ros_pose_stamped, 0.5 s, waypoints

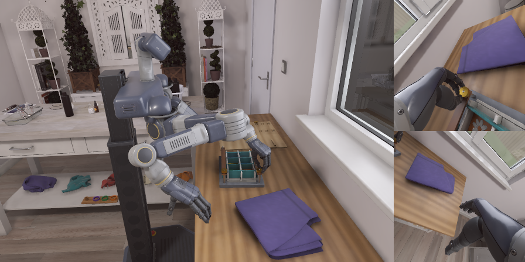R 140 -527 202, 0 0 -100, 96 -27 0, 96, tips 15 -12 123, 21 106 124, 4 106 125, -13 107 122, -28 104 102. L 506 -159 92, 3 -4 -100, -65 76 -5, 5, tips 7 -38 122, 25 -63 126, 6 -51 122, -10 -43 56, -22 -42 51. Base. Camera 113 -1178 755, 10 91 -40, 99 -13 -5
right_pose: {position: {x: 0.1398, y: -0.5267, z: 0.2017}, orientation: {x: -0.796, y: -0.606, z: -0.001, w: 0.001}}
right_gripper: {position: 0.0960}
right_thumb: {thumb_x: 0.0150, thumb_y: -0.0121, thumb_z: 0.1231}
right_index: {index_x: 0.0211, index_y: 0.1057, index_z: 0.1242}
right_middle: {middle_x: 0.0040, middle_y: 0.1063, middle_z: 0.1253}
right_ring: {ring_x: -0.0125, ring_y: 0.1067, ring_z: 0.1216}
right_little: {little_x: -0.0281, little_y: 0.1044, little_z: 0.1022}
left_pose: {position: {x: 0.5057, y: -0.1587, z: 0.0920}, orientation: {x: -0.349, y: 0.937, z: -0.025, w: 0.008}}
left_gripper: {position: 0.0045}
left_thumb: {thumb_x: 0.0074, thumb_y: -0.0376, thumb_z: 0.1223}
left_index: {index_x: 0.0251, index_y: -0.0631, index_z: 0.1265}
left_middle: {middle_x: 0.0060, middle_y: -0.0512, middle_z: 0.1224}
left_ring: {ring_x: -0.0102, ring_y: -0.0431, ring_z: 0.0559}
left_little: {little_x: -0.0221, little_y: -0.0420, little_z: 0.0510}
base: {forward: 0.0000, left: 0.0000, turn_left: 0.000}

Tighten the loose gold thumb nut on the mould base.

right_pose: {position: {x: 0.1400, y: -0.5266, z: 0.2021}, orientation: {x: -0.796, y: -0.605, z: -0.003, w: 0.000}}
left_pose: {position: {x: 0.5013, y: -0.1622, z: 0.0920}, orientation: {x: -0.442, y: 0.897, z: -0.019, w: 0.009}}
left_gripper: {position: 0.0331}
left_thumb: {thumb_x: 0.0136, thumb_y: -0.0195, thumb_z: 0.1244}
left_index: {index_x: 0.0250, index_y: -0.0740, index_z: 0.1254}
left_middle: {middle_x: 0.0061, middle_y: -0.0723, middle_z: 0.1256}
left_ring: {ring_x: -0.0101, ring_y: -0.0408, ring_z: 0.0646}
left_little: {little_x: -0.0210, little_y: -0.0395, little_z: 0.0584}
base: {forward: 0.0001, left: 0.0001, turn_left: 0.000}
